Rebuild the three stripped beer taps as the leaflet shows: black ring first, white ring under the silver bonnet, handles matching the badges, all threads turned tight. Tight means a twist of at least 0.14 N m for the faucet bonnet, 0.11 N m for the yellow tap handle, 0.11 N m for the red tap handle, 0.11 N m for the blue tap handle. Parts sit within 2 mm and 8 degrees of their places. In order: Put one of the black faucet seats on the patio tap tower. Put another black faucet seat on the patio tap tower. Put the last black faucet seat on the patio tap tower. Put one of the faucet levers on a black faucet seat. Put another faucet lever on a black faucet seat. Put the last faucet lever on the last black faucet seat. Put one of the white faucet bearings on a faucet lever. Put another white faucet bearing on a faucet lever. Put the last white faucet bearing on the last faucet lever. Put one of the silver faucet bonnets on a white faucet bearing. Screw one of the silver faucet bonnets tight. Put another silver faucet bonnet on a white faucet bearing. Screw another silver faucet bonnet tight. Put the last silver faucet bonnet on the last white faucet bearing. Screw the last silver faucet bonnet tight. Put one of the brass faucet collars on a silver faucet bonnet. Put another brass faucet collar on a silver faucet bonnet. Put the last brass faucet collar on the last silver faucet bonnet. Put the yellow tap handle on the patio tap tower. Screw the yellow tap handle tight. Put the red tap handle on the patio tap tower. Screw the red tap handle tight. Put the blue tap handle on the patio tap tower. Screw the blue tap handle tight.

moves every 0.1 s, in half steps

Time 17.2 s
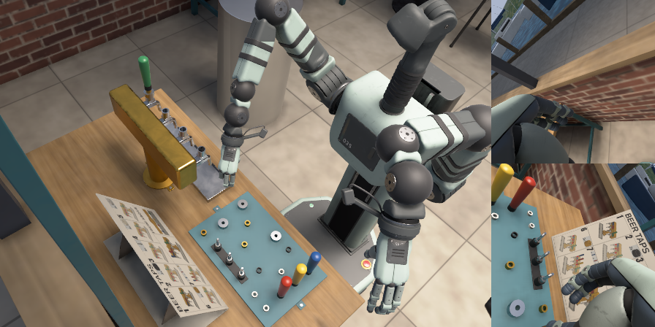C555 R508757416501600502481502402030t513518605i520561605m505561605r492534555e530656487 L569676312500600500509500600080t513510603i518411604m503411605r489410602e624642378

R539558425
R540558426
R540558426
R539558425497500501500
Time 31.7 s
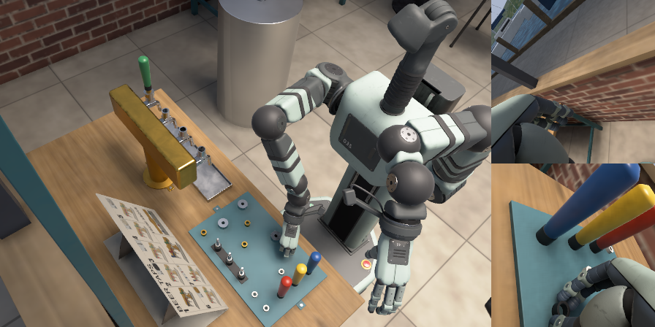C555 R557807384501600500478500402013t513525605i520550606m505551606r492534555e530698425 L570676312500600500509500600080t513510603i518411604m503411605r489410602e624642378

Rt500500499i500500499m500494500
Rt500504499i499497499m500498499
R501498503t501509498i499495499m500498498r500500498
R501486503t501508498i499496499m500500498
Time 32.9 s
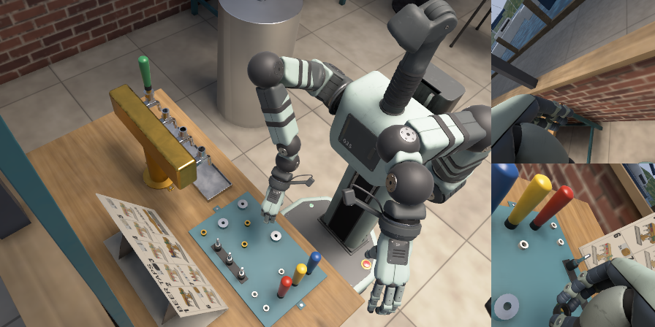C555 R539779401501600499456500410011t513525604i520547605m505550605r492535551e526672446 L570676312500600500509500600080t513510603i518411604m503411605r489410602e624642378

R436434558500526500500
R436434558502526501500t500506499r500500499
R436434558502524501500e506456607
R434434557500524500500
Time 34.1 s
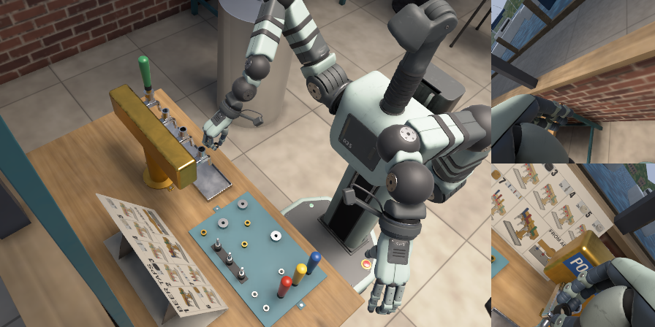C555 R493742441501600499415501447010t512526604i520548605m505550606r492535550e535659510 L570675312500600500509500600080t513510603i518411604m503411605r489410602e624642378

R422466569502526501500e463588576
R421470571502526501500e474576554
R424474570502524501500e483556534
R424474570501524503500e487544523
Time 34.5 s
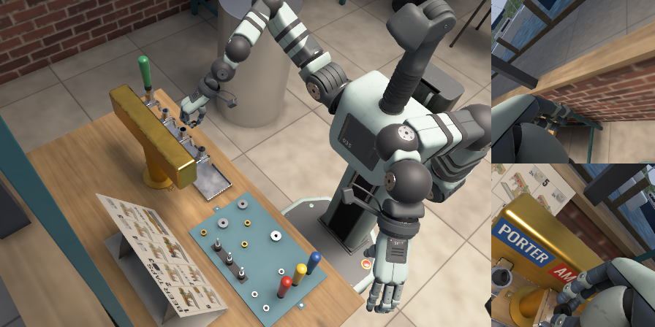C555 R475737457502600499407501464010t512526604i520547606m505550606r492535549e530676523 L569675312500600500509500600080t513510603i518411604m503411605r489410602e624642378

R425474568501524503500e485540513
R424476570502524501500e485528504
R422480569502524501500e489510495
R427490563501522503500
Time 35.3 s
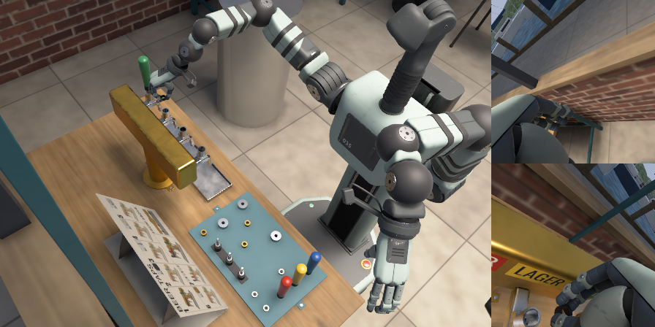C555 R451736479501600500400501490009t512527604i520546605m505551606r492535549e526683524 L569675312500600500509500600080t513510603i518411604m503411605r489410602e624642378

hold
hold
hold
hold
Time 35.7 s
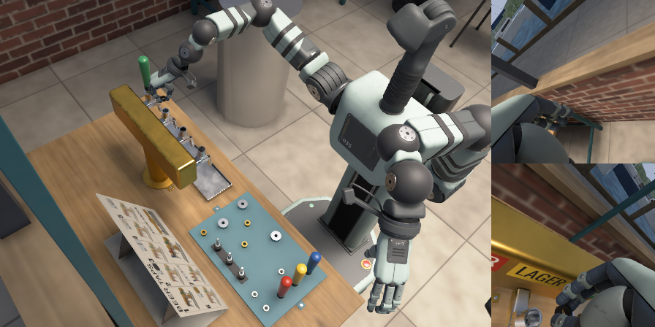C555 R451737479501600500401501490009t512527604i520546605m505551606r492535549e526683524 L569675312500600500509500600080t513510603i518411604m503411605r489410602e624642378

hold
R505498498
hold
hold
R504496500
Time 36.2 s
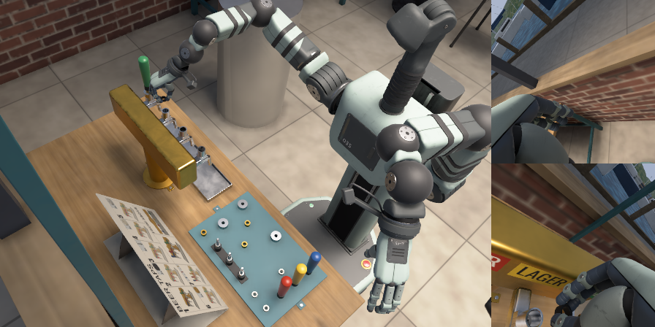C555 R451737478501600500401501490009t512527604i520546605m505551606r492535549e526683524 L569675312500600500509500600080t513510603i518411604m503411605r489410602e624642378

hold
R503498499m500495497
R503510499
R504524500
R504538500e492528507
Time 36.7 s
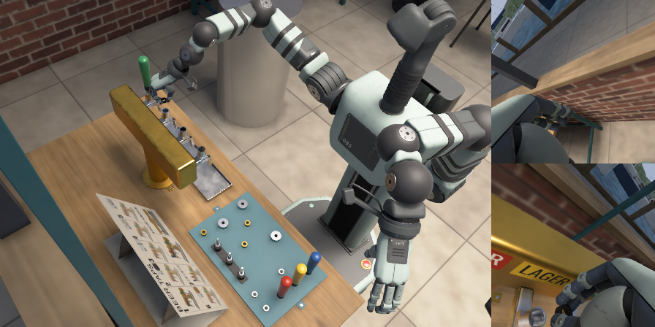C555 R451739478501600500400501490009t512527604i520546605m505551605r492535549e525684524 L569675312500600500509500600080t513510603i518411604m503411605r489410602e624642378

R505548498e489538508
R503538499
R503522499
R504508500
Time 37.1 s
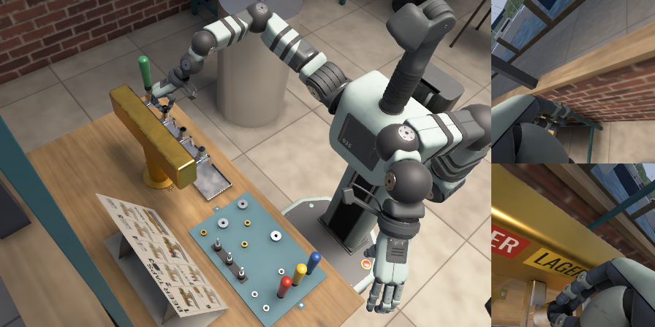C555 R451748478501600500400501490009t512527604i520546605m505551605r492535549e524690526 L569675312500600500509500600080t513510603i518411604m503411605r489410602e624642378

hold
R504500500
hold
hold
R504498497
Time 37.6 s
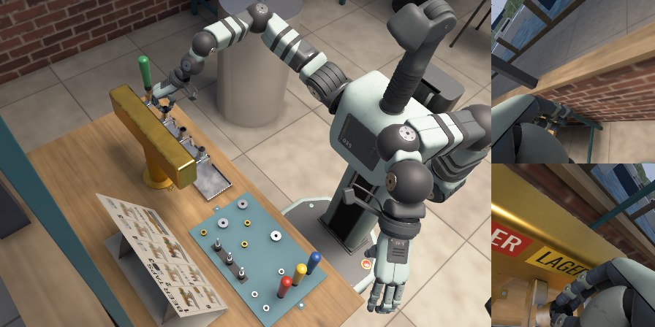C555 R452748478501600500400501490009t512526604i520546605m505551605r492535549e524690526 L570675312500600500509500600080t513510603i518411604m503411605r489410602e624642378

R503496495
R503496495
R503500495
hold
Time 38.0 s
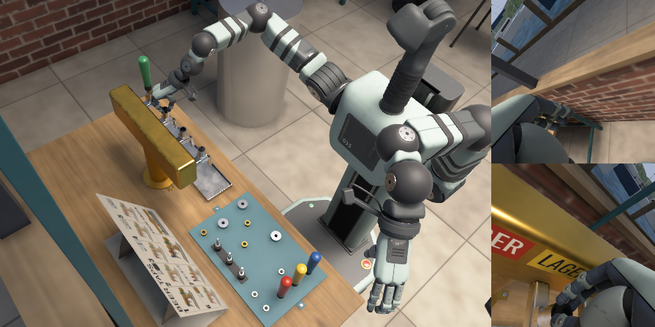C555 R452748477501600500400501490009t512526604i520546605m505551605r492535549e524690525 L569675312500600500509500600080t513510603i518411604m503411605r489410602e624642378

Rm500496499
hold
hold
R503500499500498500500t500503500m500498500
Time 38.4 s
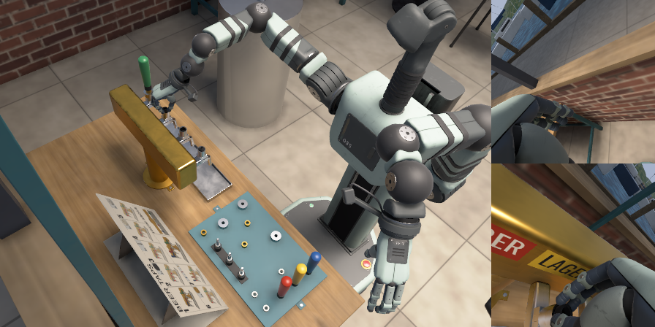C555 R452748477501600500400501490009t512526604i520546605m505551605r492535549e524690525 L570675312500600500509500600080t513510603i518411604m503411605r489410602e624642378

Rt500501500m500499500
Rt500499500i500501500m500501500
hold
Rt500500499i500502500m500502500
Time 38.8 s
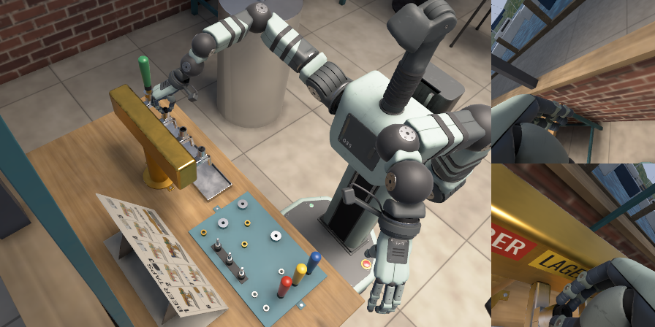C555 R452748477501600500401501489012t512524605i520547605m505551605r492535549e524690525 L570675312500600500509500600080t513510603i518411604m503411605r489410602e624642378

R504498502t500499499i500502500m500503500
R504490502t500496499i500505500m500507500
R507482499t500494500i500509500m500509500r500499503
R520470496500496500500t501496500i500509500m500505500r500499504
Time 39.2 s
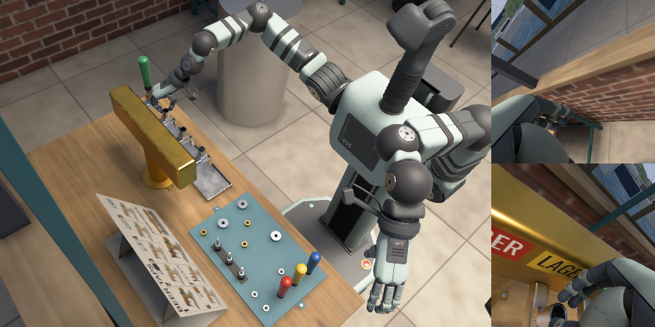C555 R452746477501600500401501489020t512521604i520552605m505557605r492535550e524689525 L569675312500600500509500600080t513510603i518411604m503411605r489410602e624642378

R537466493500490500500t501499501r500499504
R549470490500488500500r500500503
R552478490498488499500r500500502
R539486492498490499500t500501500
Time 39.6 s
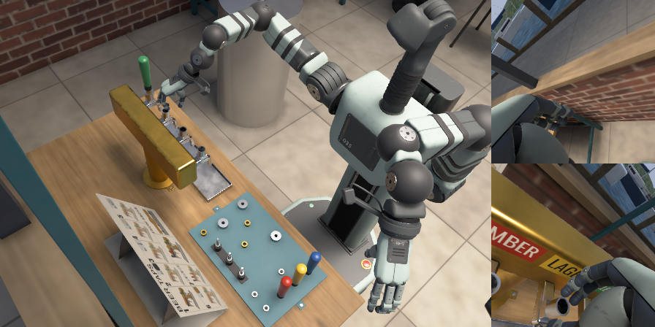C555 R461740475501600499402501481026t513520605i520558605m505559605r492534554e527691529 L570675312500600500509500600080t513510603i518411604m503411605r489410602e624642378

R524492496500494500500r500500501e501514507
R512496497e497508501
hold
hold
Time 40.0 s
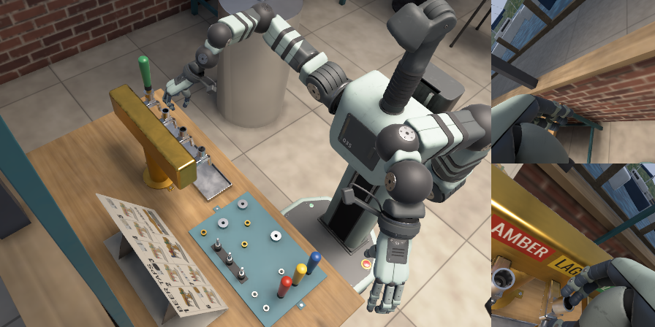C555 R464740474501600499402501478025t513520604i520558605m505559605r492534555e527693530 L569675312500600500509500600080t513510603i518411604m503411605r489410602e624642378

hold
Ri500501500
Rt500497501i500505502m500496499
Rt500488502i498515502m500487490
Rt500477500i496524500m500478473
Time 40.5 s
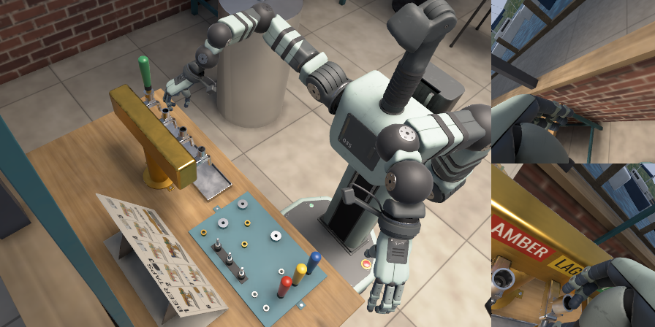C555 R464740474501600499402501479033t513513606i519568607m505549598r492534555e527693530 L569675312500600500509500600080t513510603i518411604m503411605r489410602e624642378

R504498500t500474498i494524497m500484468
Rt500480497i495517497m501492474
Rm501499483
hold
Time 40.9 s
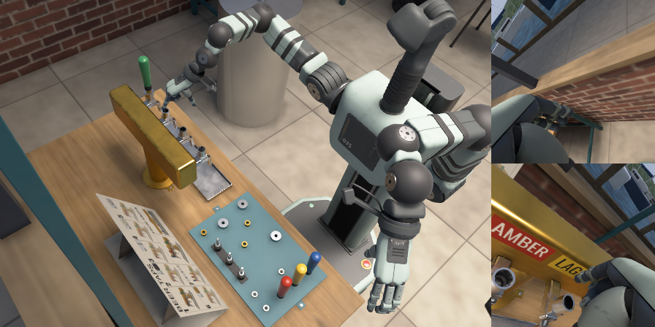C555 R464740474501600499402501479060t513490603i513588604m505537565r492534555e527693530 L569675312500600500509500600080t513510603i518411604m503411605r489410602e624642378

hold
hold
hold
R507488495t500501501i499498501
R518482486t500505501i499495501
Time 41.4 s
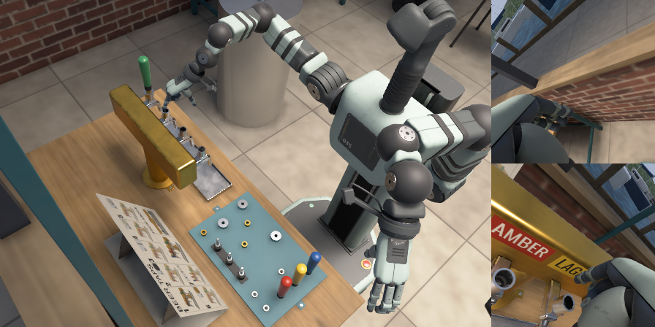C555 R464739474501600499402501479060t513489603i513587605m505537563r492534555e527693530 L569675312500600500509500600080t513510603i518411604m503411605r489410602e624642378

R538488463500502500500t500508501i499492501
R559498442500506500500t500511501i500490500
R571504428500508500500t500510501i500490500
R575506423500508500500i500490500
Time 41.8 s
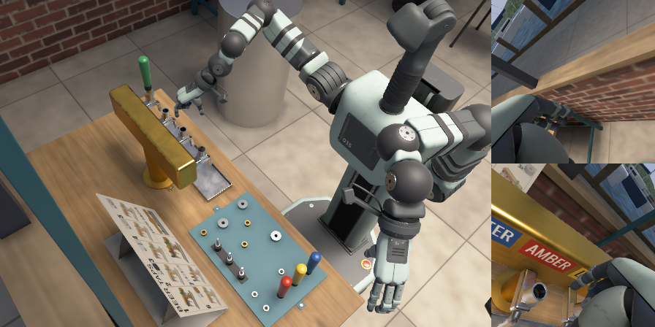C555 R475738462501600499402501482042t513501606i513575605m505537563r492534555e526683525 L570675312500600500509500600080t513510603i518411604m503411605r489410602e624642377

R578506422500506500500t500506499i500490500
R578508422498506499500t500508499i500489500
R572514420498506499500t500509500i500489500e502426401
R565520416t500509500e502436390
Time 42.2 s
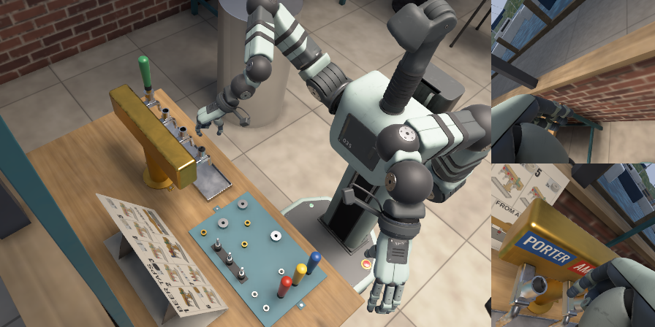C555 R491740445501600500401501487027t513510605i512562606m505537563r492534555e525667507 L569675312500600500509500600080t513510603i518411604m503411605r489410602e624642378

R555530413500498500500t500510500i500494500
R548538410498494499500t500510500i500496500
R537546409498494499500t500501499i500496499
R526550410498494499500t500504499i501493498m500500498r500500498
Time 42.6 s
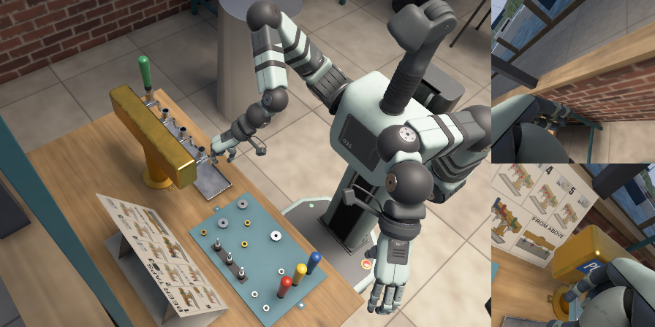C555 R500747428502600500401502485015t513519605i513557606m505537563r492534555e524661480 L570676312500600500509500600080t513510603i518411604m503411605r489410602e624642378

R513556413t500502500i500499500m500500499r500500501
R504560415t500501500i500500501r500500501
R496564416t500504499i500497499m500500499r500500499
R492566416t500502500i500501500m500500501r501500500e494558408
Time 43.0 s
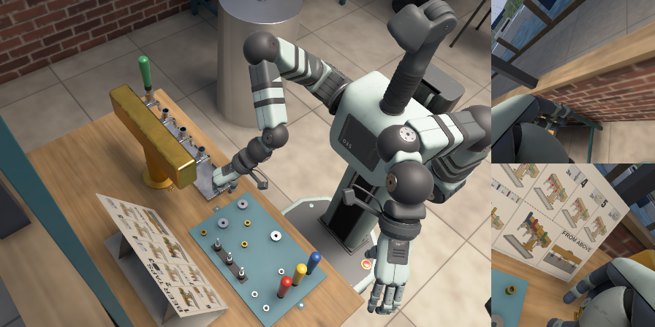C555 R502762406502600500401502483011t513521604i513553605m505537561r492534555e523668457 L570675312500600500509500600080t513510603i518411604m503411605r489410602e624642378

R488564419r500500501e496564416
R489564421r500500501e504566422
R493568432e506568432
R497566447
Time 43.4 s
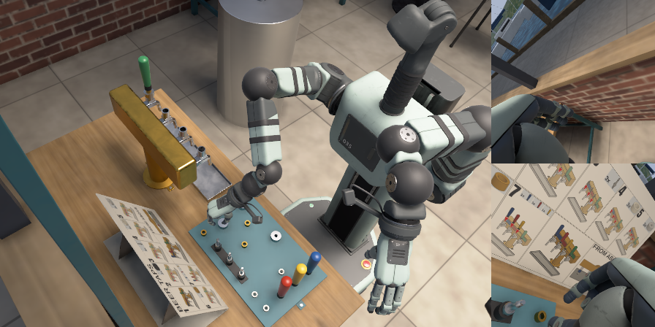C555 R499777389502600500401502483011t513523604i513555605m505537562r492534556e523682440 L570676312500600500509500600080t513510603i518411604m503411605r489410602e624642378

R499550470
R500534491
R500516500
R501504503
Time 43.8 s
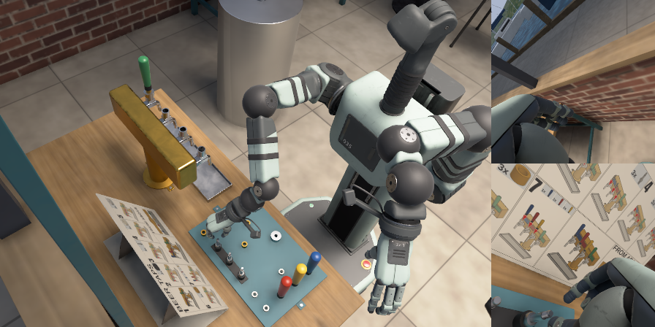C555 R498786385501600500401501483011t513523604i513555605m505537563r492534556e524689435 L570676312500600500509500600080t513510603i518411604m503411605r489410602e624642378

hold
hold
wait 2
R498498504
hold
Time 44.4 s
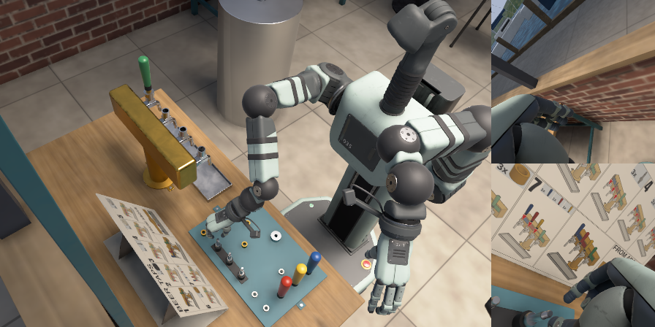C555 R498786385501600500401501483011t513523604i513555605m505537563r492534556e524689435 L570676312500600500509500600080t513510603i518411604m503411605r489410602e624642378

R500498504
hold
hold
R504512502
R506526501
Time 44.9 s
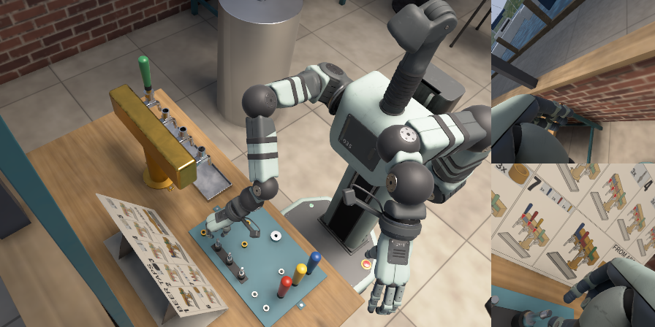C555 R498787385501600500401501483011t513523604i513555605m505537563r492534556e524690435 L570675312500600500509500600080t513510603i518411604m503411605r489410602e624642378

R504544502
R502554501
R502546501
R501530503
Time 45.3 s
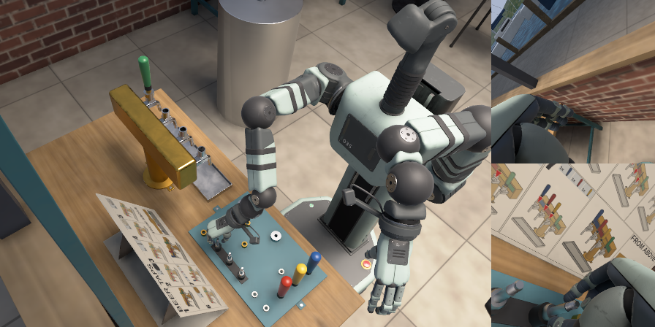C555 R499796385501600500401501483011t513523604i513555605m505537563r492534556e524697432 L570676312500600500509500600080t513510603i518411604m503411605r489410602e624642378

R503514504
hold
hold
Rt500502500i500499500
Rt500505500i500496500
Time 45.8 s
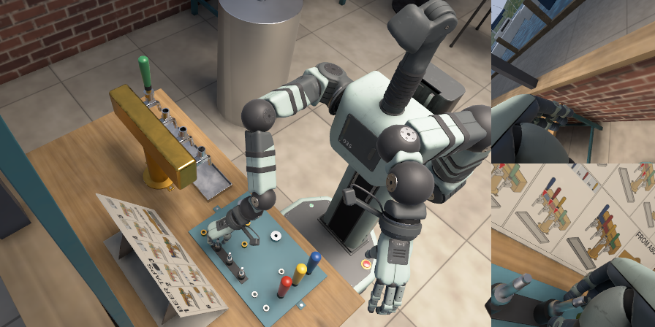C555 R499799385501600500401501483010t513523604i513555605m505537563r492534556e524699431 L570675312500600500509500600080t513510603i518411604m503411605r489410602e624642378

hold
Rt499505500i500495500
Rt500504500i501495500
Rt500504500i501495500
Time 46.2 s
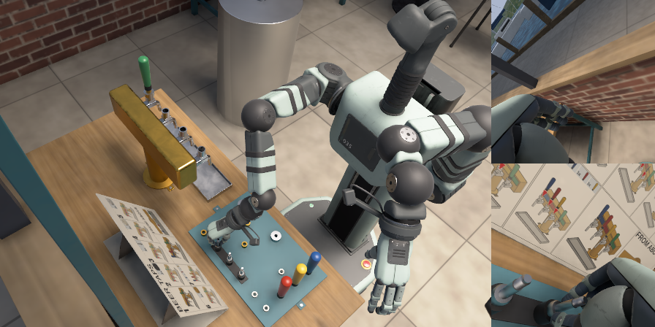C555 R499799385501600500401501483002t513529604i513550605m505537563r492534556e524699431 L570676312500600500509500600080t513510603i518411604m503411605r489410602e624642378

Rt500504500i501495500
Rt500501499i500498499
Rt501505498i501494497m500500499r500500499
Rt501507498i501492497m500500497r500500497
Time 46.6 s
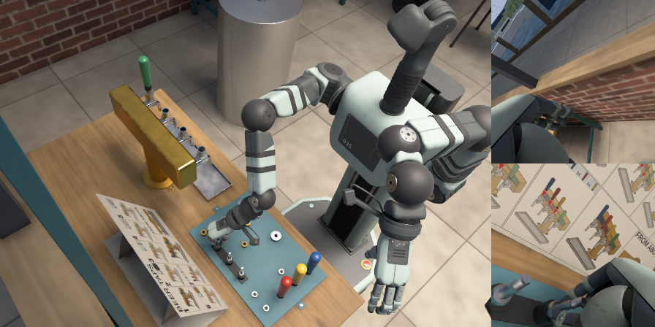C555 R499799385501600500401501483000t513530604i514548605m505537562r492534556e524699431 L570676312500600500509500600080t513510603i518411604m503411605r489410602e624642378

Rt501508498
R502502501m500500497
R502504501m500500497r500500498
Rr500500498
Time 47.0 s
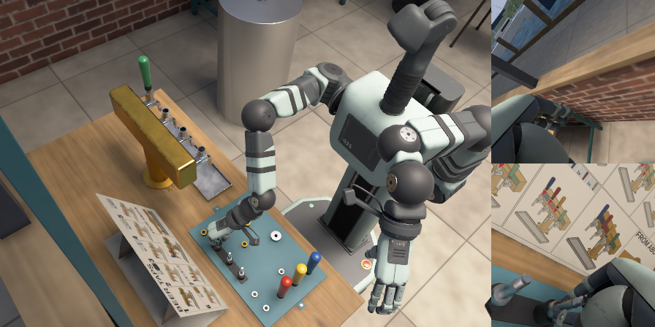C555 R499799385501600500401501483000t512531604i513547605m506537559r492534553e524699431 L570675312500600500509500600080t513510603i518411604m503411605r489410602e624642378

Ri501492497m500500497r500500498
Rr500500498
Rm500500498r500500498
R502502501m500500498r500500498
R502496501
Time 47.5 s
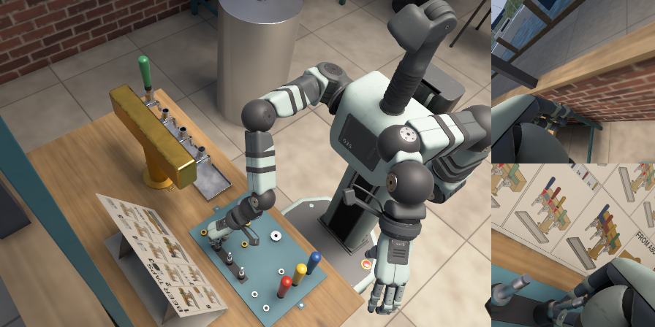C555 R498799385501600500401501483000t512531604i513547605m506537555r492534549e524699431 L570675312500600500509500600080t513510603i518411604m503411605r489410602e624642378

R502490501m500500498r500501498
R502476501
R501458503
R500432513500498500500
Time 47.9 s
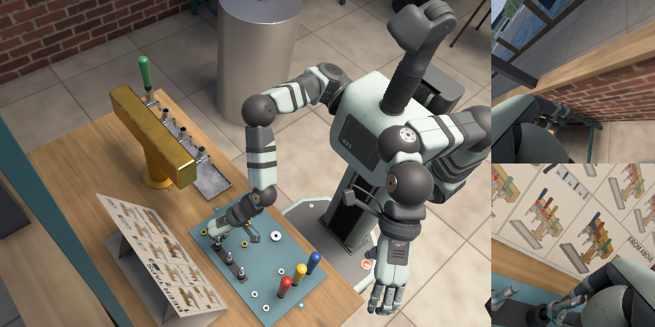C555 R499793385501600500401501483000t513530604i513547605m506537553r492535547e524695432 L570676312500600500509500600080t513510603i518411604m503411605r489410602e624642378

R499412524500494500500t501508497m500501499r500501499
R500406540500490500500
R500410555500486500500e483430576
R499412562500484500500
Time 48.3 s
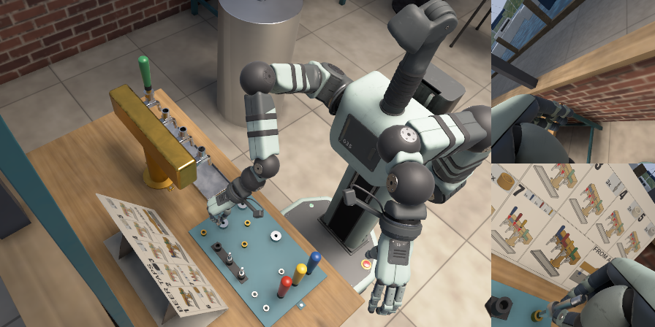C555 R499773394501600499403501474000t513531604i513547605m506538553r492536547e521679445 L570676312500600500509500600080t513510603i518411604m503411605r489410602e624642378

R498414564500484500500
R498414564501484498500
R498414564503486499500
R494416564502486501500
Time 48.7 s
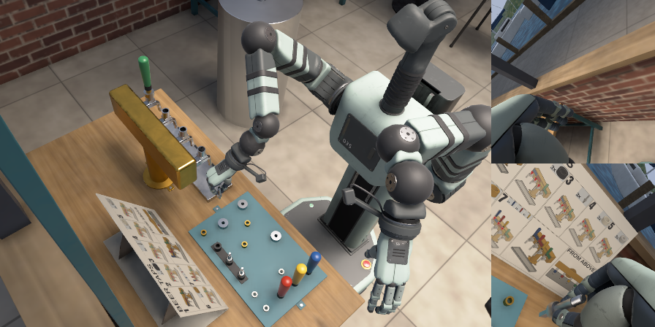C555 R498754408502600500407501463000t513531604i513547605m506538553r492536547e522665467 L570675312500600500509500600080t513510603i518411604m503411605r489410602e624642378

R488418565500488500500
R480422568e511488610
R471430573501496498500
R458448577500500500500
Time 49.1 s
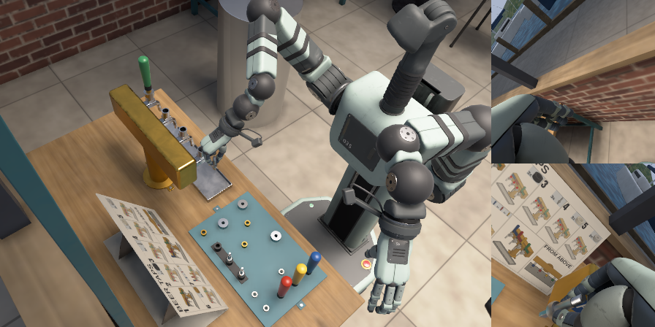C555 R493738423502600499409501458000t513531604i513547605m506538553r492536547e525662492 L570675312500600500509500600080t513510603i518411604m503411605r489410602e624642378

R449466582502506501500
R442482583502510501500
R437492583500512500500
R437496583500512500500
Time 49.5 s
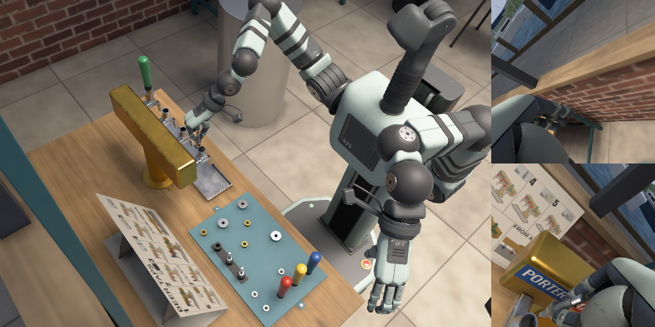C555 R480735442502600499407502465000t513531604i513547605m506538553r492536547e526668509 L569675312500600500509500600080t513510603i518411604m503411605r489410602e624642378

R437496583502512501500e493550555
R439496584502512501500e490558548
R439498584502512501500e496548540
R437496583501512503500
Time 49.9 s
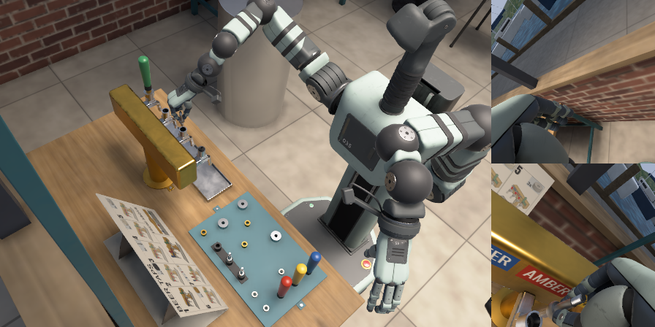C555 R465735460502600499404502473000t513531604i513547605m506538553r492536547e526679521 L569675312500600500509500600080t513510603i518411604m503411605r489410602e624642378

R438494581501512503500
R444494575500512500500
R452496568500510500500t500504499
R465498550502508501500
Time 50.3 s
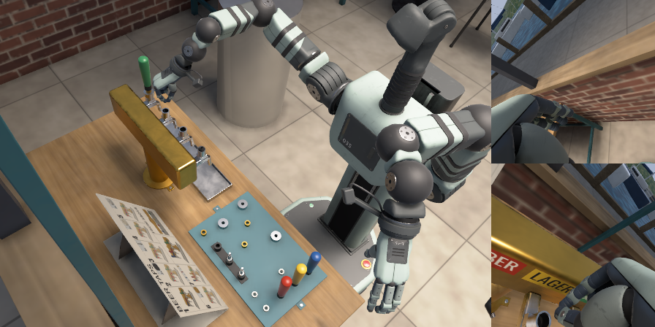C555 R453735476502600499402501481000t513534603i514543604m506538553r492536547e526684525 L569675312500600500509500600080t513510603i518411604m503411605r489410602e624642378

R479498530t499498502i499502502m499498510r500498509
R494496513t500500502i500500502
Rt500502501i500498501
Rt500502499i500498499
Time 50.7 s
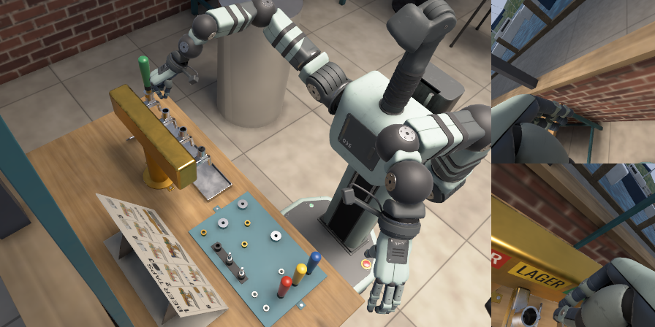C555 R451735479501600499402501482000t513534605i514544606m505536562r492534555e526684525 L569675312500600500509500600080t513510603i518411604m503411605r489410602e624642378

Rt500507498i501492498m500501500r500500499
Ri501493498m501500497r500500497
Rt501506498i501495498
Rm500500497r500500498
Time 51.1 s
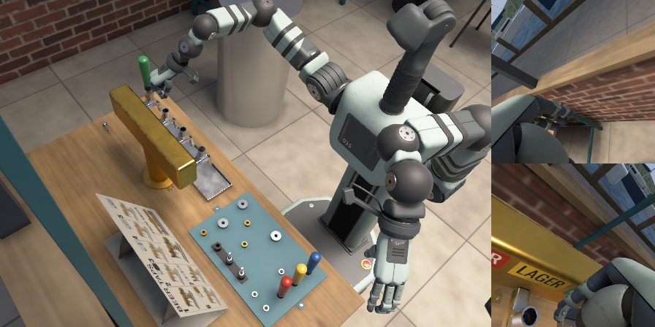C555 R451735479501600499402501482000t512533605i514542605m506536560r492534553e526684525 L569675312500600500509500600080t513510603i518411604m503411605r489410602e624642378

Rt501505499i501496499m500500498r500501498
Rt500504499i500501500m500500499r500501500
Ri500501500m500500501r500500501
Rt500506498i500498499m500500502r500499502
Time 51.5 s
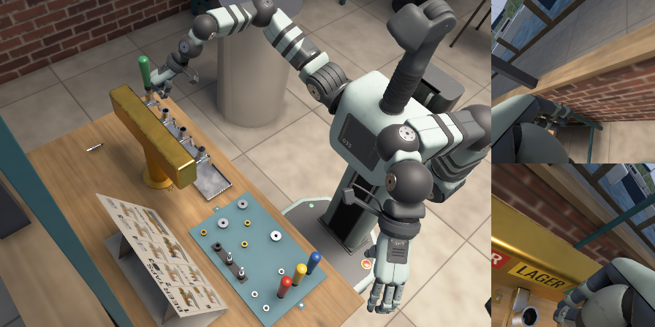C555 R451735479501600499402501482000t512533605i514542605m505536559r492534553e526684525 L569675312500600500509500600080t513510603i518411604m503411605r489410602e624642378

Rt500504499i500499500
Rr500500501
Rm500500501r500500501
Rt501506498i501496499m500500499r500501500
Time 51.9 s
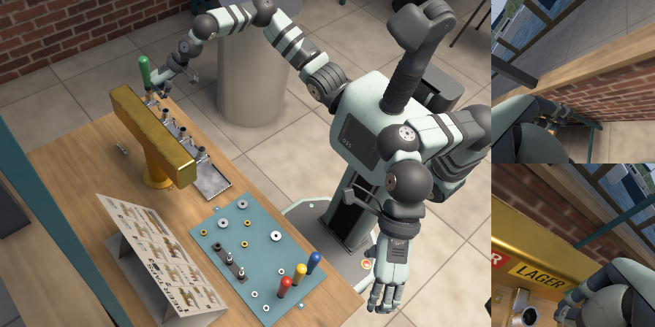C555 R451735479501600499402501482000t512534605i514543606m505536561r492534554e526684525 L569675312500600500509500600080t513510603i518411604m503411605r489410602e624642378

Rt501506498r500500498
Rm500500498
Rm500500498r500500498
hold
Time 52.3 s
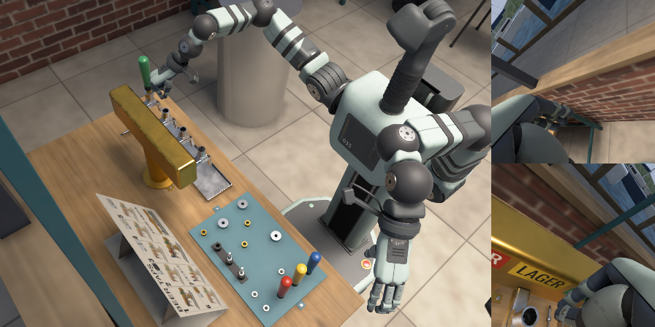C555 R451735479501600499402501482000t512535605i515543606m505536558r492534552e526684525 L569675312500600500509500600080t513510603i518411604m503411605r489410602e624642378

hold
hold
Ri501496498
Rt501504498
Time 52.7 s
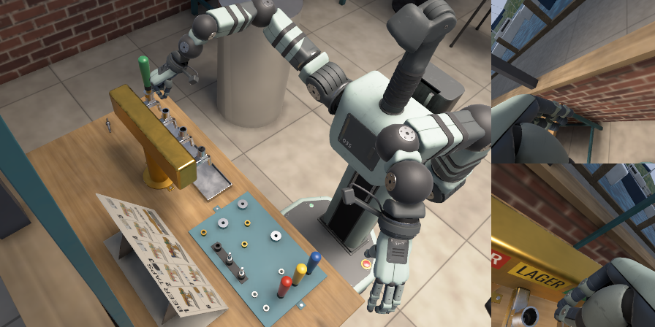C555 R451735479501600499402501482000t512535604i515543605m505536558r492534551e526684525 L569675312500600500509500600080t513510603i518411604m503411605r489410602e624642378

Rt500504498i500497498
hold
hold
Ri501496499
